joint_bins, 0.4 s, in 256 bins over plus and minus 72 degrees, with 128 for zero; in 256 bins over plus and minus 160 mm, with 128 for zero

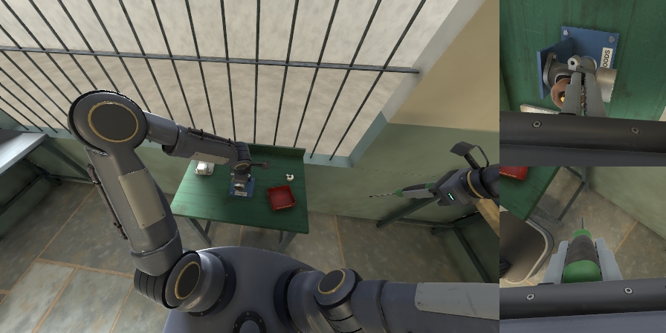R joints 41 -1 1 97 11 67 -87, 368 -433 1093, 33 27 -91, 65 -76 0, 29. L joints -8 31 16 117 -60 39 -21, 448 97 938, 31 0 -95, -95 -1 -31, 3. Torso joints 528. Base. Head 9 52. Camera 46 11 1535, 61 10 -79, 15 -99 0

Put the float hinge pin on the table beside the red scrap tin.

128 128 128 128 128 128 128 44 124 131 128 126 128 130 132 1 128 128 128 128 128 128
